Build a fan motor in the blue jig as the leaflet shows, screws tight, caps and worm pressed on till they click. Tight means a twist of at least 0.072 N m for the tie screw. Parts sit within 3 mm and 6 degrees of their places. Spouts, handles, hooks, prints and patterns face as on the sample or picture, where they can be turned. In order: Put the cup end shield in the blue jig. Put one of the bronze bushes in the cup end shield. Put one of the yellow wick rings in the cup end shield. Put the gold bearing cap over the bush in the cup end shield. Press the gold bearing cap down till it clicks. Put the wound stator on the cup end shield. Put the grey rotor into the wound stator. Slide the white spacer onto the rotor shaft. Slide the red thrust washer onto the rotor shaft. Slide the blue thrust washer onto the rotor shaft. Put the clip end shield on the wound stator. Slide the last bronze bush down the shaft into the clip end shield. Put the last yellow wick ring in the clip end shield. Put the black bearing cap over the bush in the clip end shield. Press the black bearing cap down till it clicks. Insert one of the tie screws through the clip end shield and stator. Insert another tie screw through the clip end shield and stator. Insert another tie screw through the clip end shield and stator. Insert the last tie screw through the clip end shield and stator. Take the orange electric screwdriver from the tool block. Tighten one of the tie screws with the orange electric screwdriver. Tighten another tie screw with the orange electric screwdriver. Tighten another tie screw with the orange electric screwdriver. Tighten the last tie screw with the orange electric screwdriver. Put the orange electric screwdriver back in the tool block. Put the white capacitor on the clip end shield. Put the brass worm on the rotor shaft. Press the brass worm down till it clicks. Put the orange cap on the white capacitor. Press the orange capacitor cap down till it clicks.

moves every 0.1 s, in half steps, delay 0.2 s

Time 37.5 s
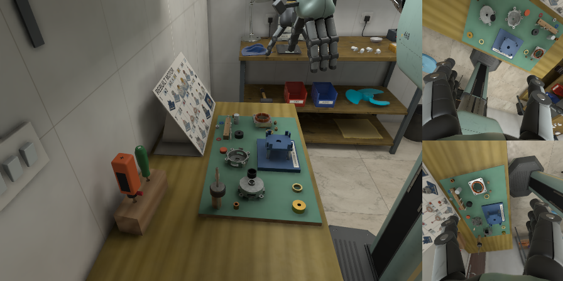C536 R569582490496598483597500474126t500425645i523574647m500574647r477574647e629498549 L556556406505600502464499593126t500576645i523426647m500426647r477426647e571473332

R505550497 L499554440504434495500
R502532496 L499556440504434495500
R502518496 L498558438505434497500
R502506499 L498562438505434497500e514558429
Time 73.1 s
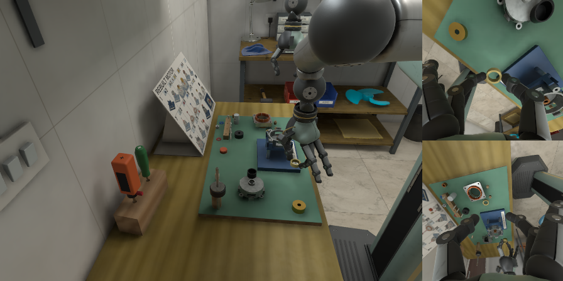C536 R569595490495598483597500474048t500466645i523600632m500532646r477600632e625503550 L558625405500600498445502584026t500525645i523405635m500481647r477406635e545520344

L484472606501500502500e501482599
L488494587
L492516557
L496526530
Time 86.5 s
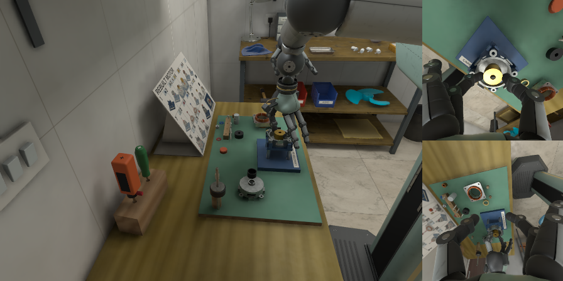C536 R569595490495598483597500474048t500466645i523600632m500532646r477600632e626504550 L553624433499600500445500584032t500526645i523409638m500477647r477409638e545520368

L502500496
hold
hold
hold
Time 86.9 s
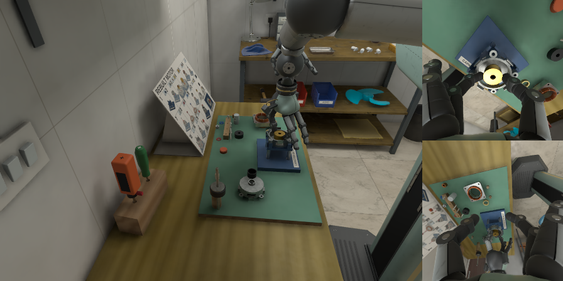C536 R569595490495598483597500474048t500466645i523600632m500532646r477600632e626504550 L553625433499600500445500584032t500526645i523409638m500476647r477409638e545520368

L502498499t500498499m500503499
L502496499t500501500m500501500
Lm500499500
Lt500501500
Lt500501500m500499500
L502496496t500502500m500499500
Lt500505500m500496500
L502494499t500504500
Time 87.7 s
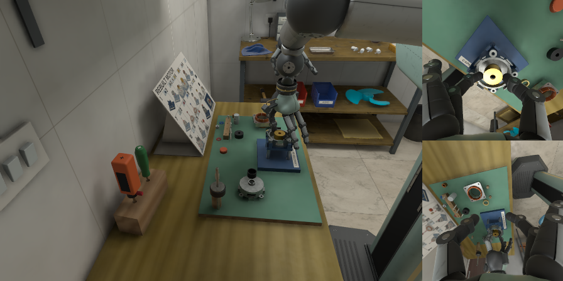C536 R569595490495598483597500474048t500466645i523600632m500532646r477600632e626504550 L553625432499600500445500584036t500528645i523409638m500475647r477409638e545520368

L502492499t500502500i500495496r500495497
L502490499
L500490497i500493495r500493495
L500490497t500499500i500494495r500494495
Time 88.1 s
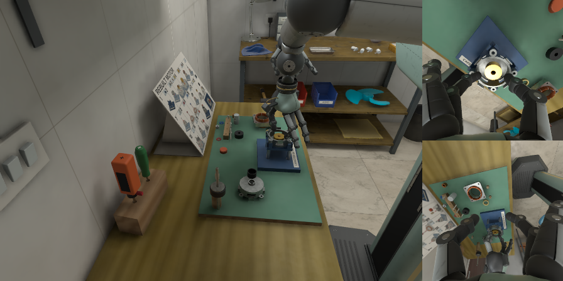C536 R569595490495598483597500474048t500466645i523600632m500532646r477600632e626504550 L553623433499600500445500584042t500531645i523406636m500471647r477406636e545519368

Li500495496r500494495
Li500496497m500501499
Lr500497498
hold
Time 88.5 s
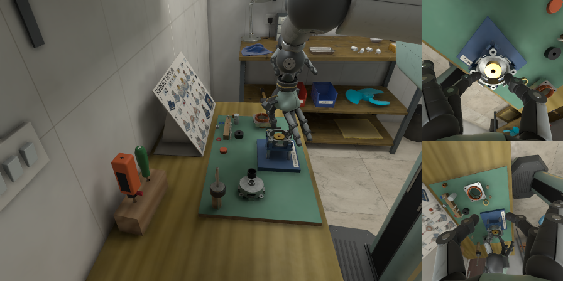C536 R569595490495598483597500474048t500466645i523600632m500532646r477600632e626504550 L553622433499600500445499584041t500530645i523398630m500472647r477399630e545519368

hold
Lt500496499m500503500
L503500498t500494499m500505500
Lt500494500
L500500497t500495500m500505500
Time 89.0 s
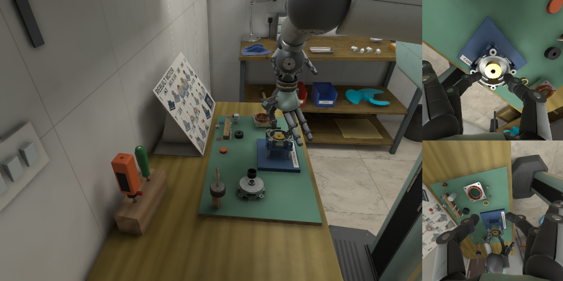C536 R569595490495598483597500474048t500466645i523600632m500532646r477600632e626504550 L553622433499600500445500584036t500528645i523398630m500474646r477398629e545519368

L500502497t500496500m500504500
Lt500495500m500504500
Lt500495500m500504500
L502500499t500495500m500504500
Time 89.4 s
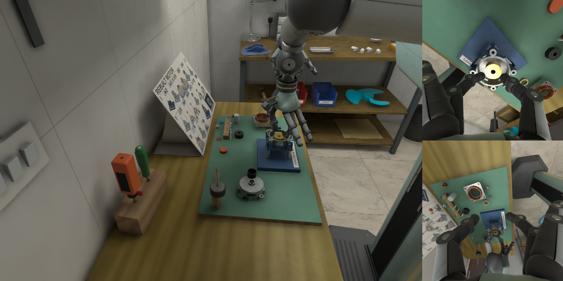C536 R569595490495598483597500474048t500466645i523600632m500532646r477600632e626504550 L553623433499600500445500584025t500522645i523398630m500479646r477398629e545519368

L500502497t500495500m500504500
L500502497t500495500m500504500
L502502496t500495500m500504500
L503502498t500495500m500504500
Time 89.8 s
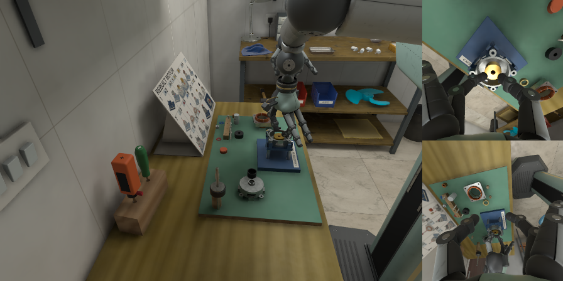C536 R569595490495598483597500474048t500466645i523600632m500532646r477600632e626504550 L553623433499600500445500584015t500517645i523398630m500484646r477398629e545519368

L502502499t500495500m500504500
Lt500495500m500505500
L500502497t500495500m500505500
L502502496t500495500m500505500
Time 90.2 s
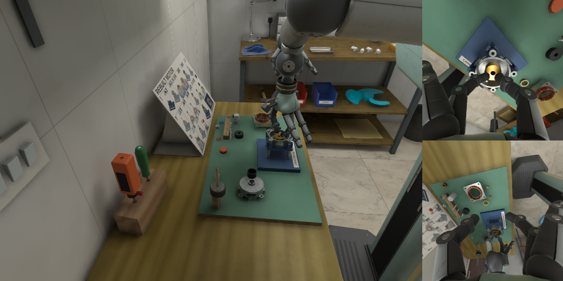C536 R569595490495598483597500474048t500466645i523600632m500532646r477600632e626504550 L553624433499600500445500584005t500512645i523398630m500488646r477398629e545520368

L502502496t500495500m500505500
L503504498t500499500m500502500
L502508499t500492497i500501501m500512495r500501501
L502512499t500488494i500506505m500518491r500506505
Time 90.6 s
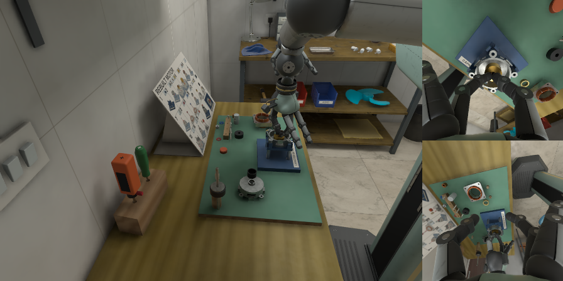C536 R569595490495598483597500474048t500466645i523600632m500532646r477600632e626504550 L553625432499600500445500584000t500508645i523398630m500492647r477398629e545520368

L503516498t500480489i500507506m500531481r500507506
L502520496t500471480i500507506m500542467r500507506
L502524496t500472481i500506505r500506505
L504526495t500473482i500506504m500541468r500506504
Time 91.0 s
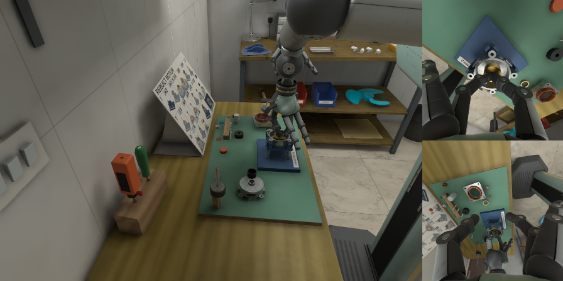C536 R569595490495598483597500474048t500466645i523600632m500532646r477600632e625504550 L553626433498600500445499584000t500505643i523404635m500494645r477404635e544521368

L503526493i500505503r500505504
Li500504502m500541469
Li500506503r500505503
Li500507504r500503502
Li500507504
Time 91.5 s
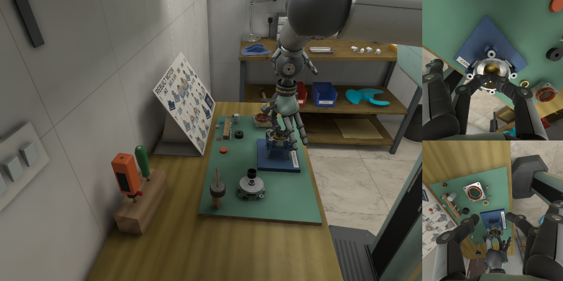C536 R569595490495598483597500474048t500466645i523600632m500532646r477600632e625504550 L553626433498600501446499584000t500504643i523412640m500494645r477411640e544521368

Li500507503r500503501
Lt500474483i500504502r500502501
L503520493t500483489i500496498m500531480r500497498
L503512493t500501498i500486492m500508495r500488492
L504502495t500513502i500486492m500490501r500488492
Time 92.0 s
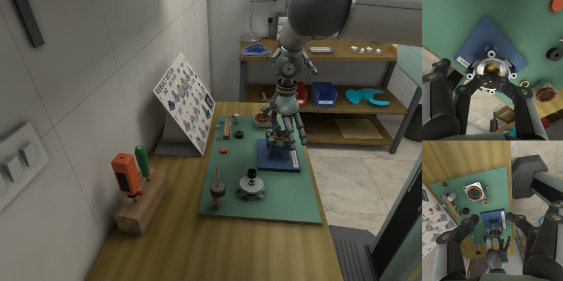C536 R569595490495598483597500474048t500466645i523600632m500532646r477600632e625504550 L553626433498600501446499584000t500504643i523420644m500494645r477415642e544521368

L502492496t500514503i500487491m500487502r500490492
L502480496t500512503i500488491r500492494
L505472497t500508501
L505476497
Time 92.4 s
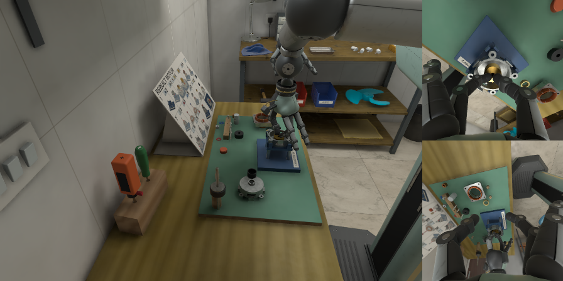C536 R568595490495598483597500474048t500466645i523600632m500532646r477600632e626504550 L552625433499600500445500584011t500514644i523405635m500486646r477403634e545520368

L500482497t500502500m500499500
L500490497r500496497
hold
Lr500498498
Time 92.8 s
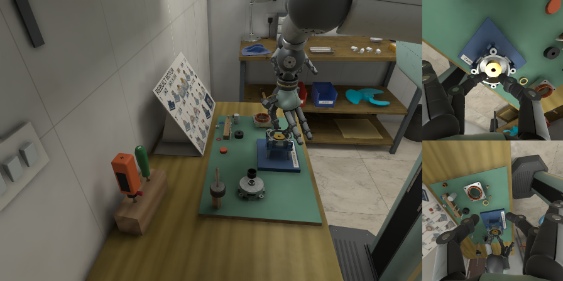C536 R569595490495598483597500474048t500466645i523600632m500532646r477600632e626504550 L553620432499600500445499584020t500520645i523398629m500482647r477400631e545518367

hold
hold
R492504496500492500500t500497500m500504500 L503486493502496499500t500504500m500496500e502488496
R480512497502480499500t500493500m500507500 L501472484502492499500t500507500m500493500
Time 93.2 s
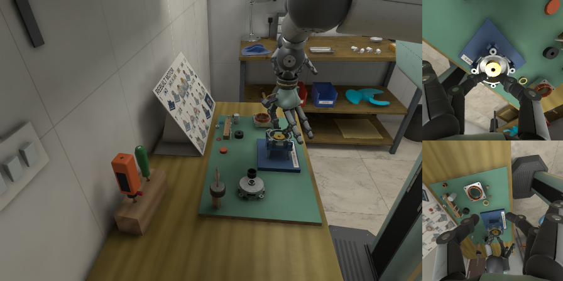C536 R569595490495598483597500474048t500466645i523600632m500532646r477600632e626504550 L553620432499600500445499584020t500520645i523398629m500482646r477397629e545518367

R469530495504460499500t500490500m500510500e447510481 L500456458500482497500t500510500m500490500
R465544493507444500500t500488500m500512500e437514476 L500446434504472495500t500510500m500490500
R470546492508436501500t500488500m500512500 L499446412505458494500
R473540492507434503500t500489500m500511500 L501448397505448494500t500505500e520470376
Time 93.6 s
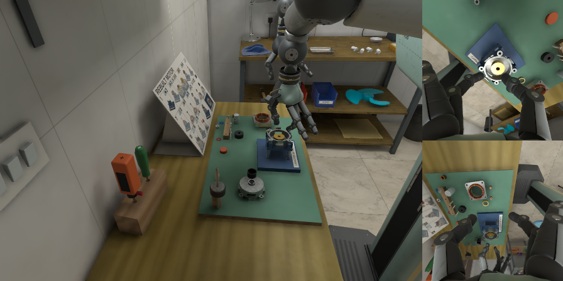C536 R562602490501599485600500503065t500458645i523600632m500541647r477600632e615505546 L553611424501600502434499576037t500528645i523398629m500473647r477397629e545512356

R477538495507434503500e448516471 L503454393507442493500e534464371
R480538497505434504500e451524476 L505458396508442494500e545482366
R482540495506432505500e456518472 L502462396509442496500e556502360
R480540497506432505500 L501468397509444496500e568512367
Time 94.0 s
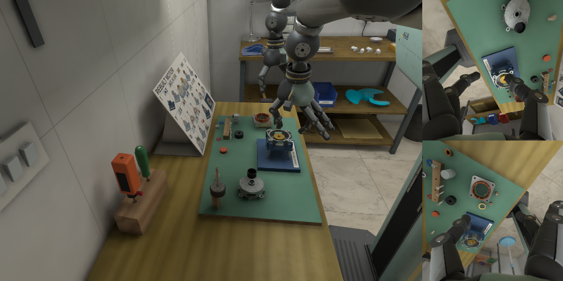C536 R557611489506599491586500551085t500448645i523600632m500551647r477600632e604508539 L553601402503600509409499541045t500532645i523398629m500469647r477397629e553507326

R482540495505434507500 L501476404507454495500
R482542498505432507500e469524480 L502480416505466497500
R483548500505432507500e472536485 L503488434503476500500
R484550499502436506500 L502494454501486502500
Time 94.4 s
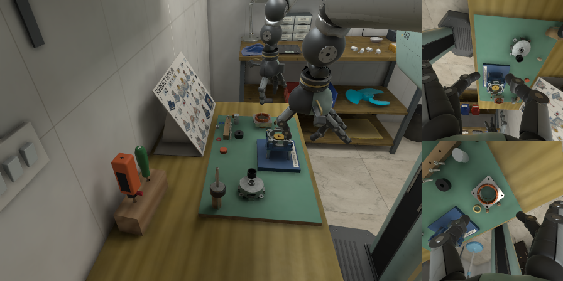C536 R552620488504600498549500587086t500447645i523600632m500552647r477600632e596511534 L553595380501599516400500507046t500533645i523398629m500469647r477397629e568510300

R487552499502444506500 L501500470500492500500
R490548500499456506500e488540496 L500504483
R496534501500476503500e495538503 L503504493500498500500
R501522502500490503500 L503500500
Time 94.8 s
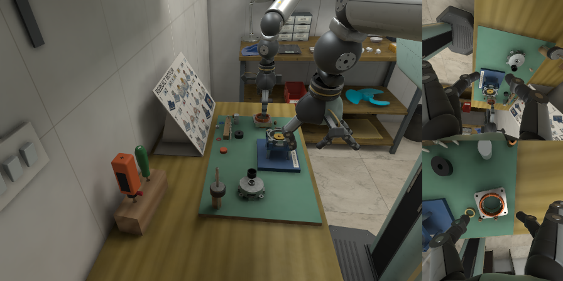C536 R548632488501600500509500600086t500447645i523600632m500552647r477600632e592519532 L553596373499599517400499499046t500533645i523398629m500469647r477397629e575513292

R503510500
L503498500
R503498500500500500500
hold
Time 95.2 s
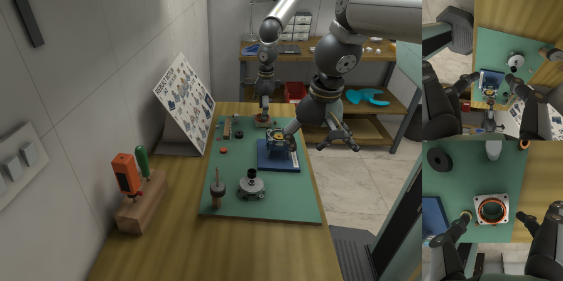C536 R548635488500600500504500600086t500447645i523600632m500552647r477600632e592521532 L553596373499599517400499499046t500533645i523398629m500469647r477397629e575514292

hold
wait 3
R504498502 L504498502
hold
R501500502
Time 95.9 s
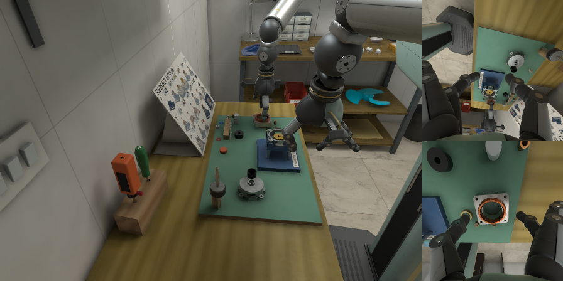C536 R548635488500600500504500600086t500447645i523600632m500552647r477600632e592521532 L553596373499599517400499499046t500533645i523398629m500469647r477397629e575513292

hold
hold
R503510500
R503522498
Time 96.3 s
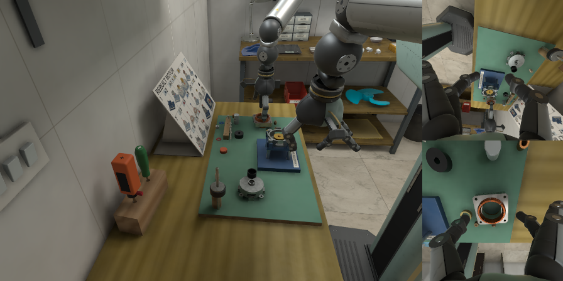C536 R548635488500600500504500600086t500447645i523600632m500552647r477600632e592521532 L553596373499599517400499499046t500533645i523398629m500469647r477397629e575513292

R503528498
R500528500e495528496
R501524502500500500500e497532500 Le498496504
R503516500e500524503
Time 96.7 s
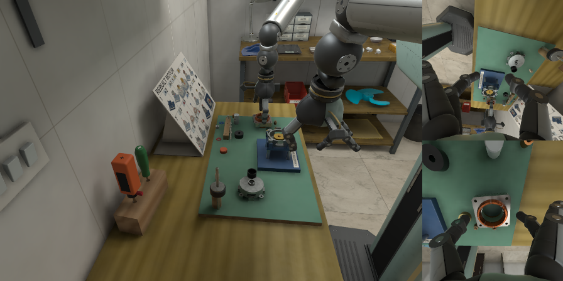C536 R548640488500600500504500600086t500447645i523600632m500552647r477600632e591526531 L553596373499599517400499499046t500533645i523398629m500469647r477397629e575514292

Re500512503
hold
hold
hold
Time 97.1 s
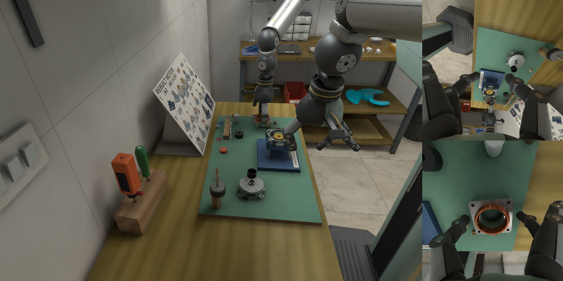C536 R548643488500600500504500600086t500447645i523600632m500552647r477600632e591529532 L553596373499599517400499499046t500533645i523398629m500469647r477397629e575512292

hold
Rt500503500i500503497m500498500r500503498
Rt500506500m500495500
hold
Rt500503500i500503497m500495500
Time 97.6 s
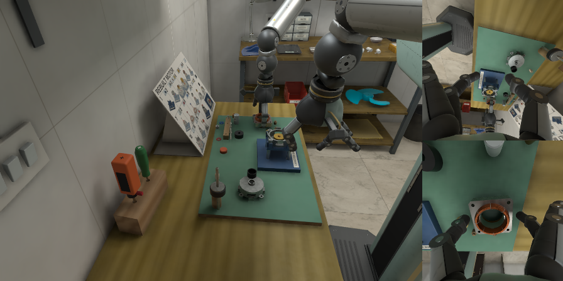C536 R548643488500600500504500600085t500448645i523600632m500551647r477601631e591529532 L553596373499599517400499499046t500533645i523398629m500469647r477397629e575513292

Rm500495500
Rt500501500m500495500
Rt500502500m500495500
Rt500503500m500495500
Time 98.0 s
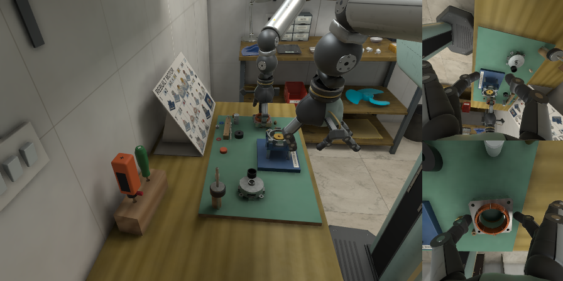C536 R548643488500600500504500600075t500452645i523599632m500545647r477602629e591529532 L553596373499599517400499499046t500533645i523398629m500469647r477397629e575513292

Rt500503500m500499500
Rt500499500m500499500
Rt500506500i500502498m500489499r500498502
Rt500513499i500499501m500478497r500494505
Rt500518498i500496503m500472495
Rt500518498i500494504r500494505
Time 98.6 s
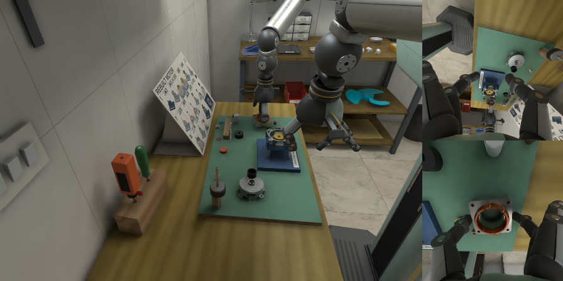C536 R548643488500600500504500600069t500454645i523598633m500541647r477601631e591529532 L553596373499599517400499499046t500533645i523398629m500469647r477397629e575513292

Rt500520497i500494504m500472494r500494505
Ri500493504r500494505
Ri500493504r500493505
Ri500493504
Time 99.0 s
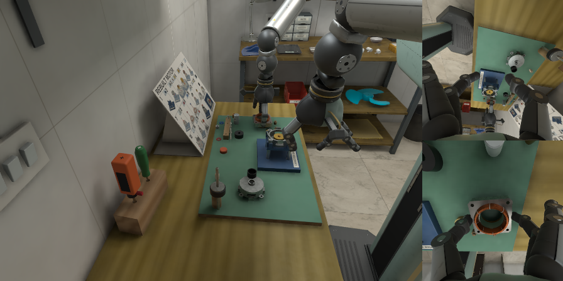C536 R548643488500600500504500600068t500455645i523591638m500540647r477594637e591529532 L553596373499599517400499499046t500533645i523398629m500469647r477397629e575513292

R501486502i500493504
R502470499i500493504r500498501
R502448486i500493504r500497501
R505426469500502500500 L503498500
